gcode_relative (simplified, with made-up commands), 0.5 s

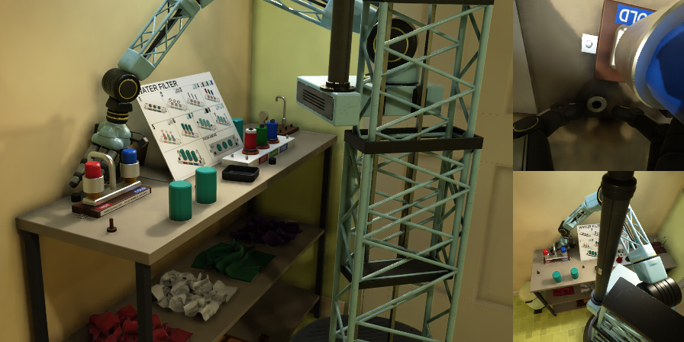R 226 769 871, 5 16 -99, -81 58 6, 41, tips 0 -33 158, 30 125 157, 0 31 160, -30 122 160. Camera -1373 762 1400, 92 -25 -30, -25 -97 3

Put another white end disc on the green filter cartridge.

G91 G1 X-0.2 Y-0.6 Z-11.9 A0.0 B0.0 C0.0 S41.0
